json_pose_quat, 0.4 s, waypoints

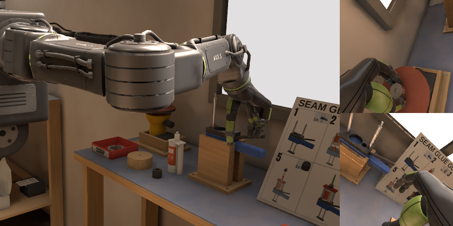R 458 -388 206, 1 0 -100, 99 12 1, 70, tips 15 4 125, 24 89 125, 6 90 126, -10 40 66, -22 39 60. L 596 152 163, 1 1 -100, -80 60 0, 23, tips 16 -28 124, 23 -65 125, 6 -67 125, -10 -41 57, -21 -41 52. Base. Camera -193 -981 465, 58 78 -24, 81 -59 4
{"right": {"position": [0.458, -0.388, 0.206], "rotation": [0.002, 0.665, 0.747, 0.003], "gripper": 0.070, "thumb": [0.015, 0.004, 0.125], "index": [0.024, 0.089, 0.125], "middle": [0.006, 0.090, 0.126], "ring": [-0.010, 0.040, 0.066], "little": [-0.022, 0.039, 0.060]}, "left": {"position": [0.596, 0.152, 0.163], "rotation": [0.005, -0.449, 0.894, 0.002], "gripper": 0.023, "thumb": [0.016, -0.028, 0.124], "index": [0.023, -0.065, 0.125], "middle": [0.006, -0.067, 0.125], "ring": [-0.010, -0.041, 0.057], "little": [-0.021, -0.041, 0.052]}, "base": [0.000, 0.000, 0.000]}

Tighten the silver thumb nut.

{"right": {"position": [0.458, -0.388, 0.205], "gripper": 0.071, "index": [0.024, 0.090, 0.125], "ring": [-0.010, 0.041, 0.065], "little": [-0.021, 0.039, 0.060]}, "left": {"position": [0.599, 0.153, 0.164], "rotation": [0.005, -0.144, 0.990, 0.003], "gripper": 0.008, "thumb": [0.013, -0.039, 0.121], "index": [0.023, -0.061, 0.124], "middle": [0.006, -0.061, 0.123], "ring": [-0.011, -0.042, 0.056], "little": [-0.021, -0.041, 0.051]}}
